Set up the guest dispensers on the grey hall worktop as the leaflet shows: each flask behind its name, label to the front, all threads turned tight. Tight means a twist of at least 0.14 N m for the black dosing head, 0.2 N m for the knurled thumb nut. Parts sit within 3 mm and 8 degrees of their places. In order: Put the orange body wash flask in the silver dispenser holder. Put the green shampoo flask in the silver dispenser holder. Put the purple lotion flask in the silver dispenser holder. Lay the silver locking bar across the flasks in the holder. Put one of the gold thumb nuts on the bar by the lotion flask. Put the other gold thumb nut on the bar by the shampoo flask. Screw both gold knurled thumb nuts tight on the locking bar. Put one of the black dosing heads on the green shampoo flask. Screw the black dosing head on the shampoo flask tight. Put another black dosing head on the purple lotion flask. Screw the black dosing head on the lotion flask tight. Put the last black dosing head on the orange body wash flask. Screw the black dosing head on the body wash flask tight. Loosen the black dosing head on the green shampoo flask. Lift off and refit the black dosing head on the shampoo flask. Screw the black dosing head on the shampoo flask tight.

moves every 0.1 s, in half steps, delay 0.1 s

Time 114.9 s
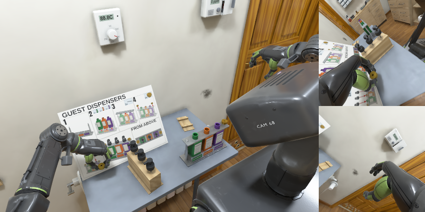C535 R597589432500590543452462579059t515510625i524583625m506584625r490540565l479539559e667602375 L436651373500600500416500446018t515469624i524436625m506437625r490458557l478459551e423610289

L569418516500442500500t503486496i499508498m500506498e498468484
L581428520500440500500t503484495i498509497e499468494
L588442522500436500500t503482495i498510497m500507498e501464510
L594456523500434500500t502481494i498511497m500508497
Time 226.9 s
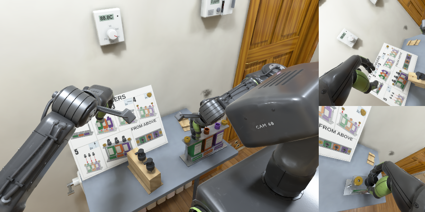C535 R531645401500600500493500600023t512528624i523566625m507566624r490543556l478542551e600589412 L452590370478590538485535408031t515476624i524430625m506430625r490460566l479461560e425587270

R504506498500514498500e482480496
R502506498500530498500e467458491
R502506498500540500500e459452486
R504506498500542500500e457452482
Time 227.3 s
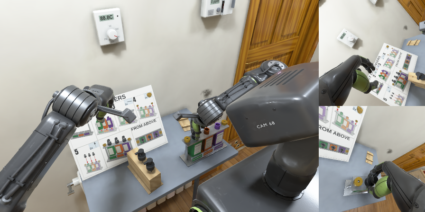C535 R531645401500600500506500600023t511529624i524566625m507567625r490543556l478542551e594581410 L452590370478590538485535408031t515476624i524430625m506430625r490460566l479461560e425587270

R504506498498540500500t516529489e460452480
R506506499498540500500e463466483
R506504499500530500500t520530488m498484494
R506504499
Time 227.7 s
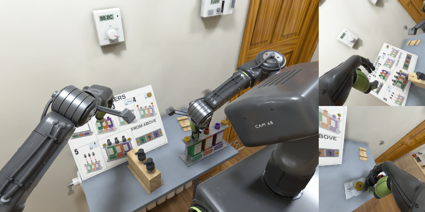C535 R531645401500600500532500595022t508529623i524565625m507567625r490543556l478542551e588573407 L452590370478590538485535408031t515476624i524430625m506430625r490460566l479461560e425587270

Rt521529488i497484495m499486495
R500504500500504500500i497482494m500489496
R500498500500500500500
hold
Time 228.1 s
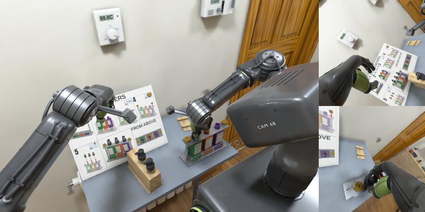C535 R531645401500600500534500594021t511530623i525567625m505564624r490543556l478542551e588573407 L452589370478590538485535408031t515476624i524430625m506430625r490460566l479461560e425587270

hold
R500500500
Rt515528489m500490496
Rt509513496i497491497m500495498
R498502502t500499500i500501500m500501500
Rt500498500i500502500m500502500
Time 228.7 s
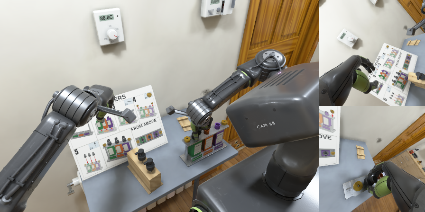C535 R531645401500600500533500594021t511529623i525567625m505564625r490543556l478542551e588574407 L452589370478590538485535408031t515476624i524430625m506430625r490460566l479461560e425587270

R500498500t502496500i500504500m500504500
R500494500500500500500t503489500i500510500m500511500r500499502l500499502
R500488500502498500500t504488501i499509500m501512501r500498504l500499503
Rt503493501i499504500m501508501r500497504l501498506
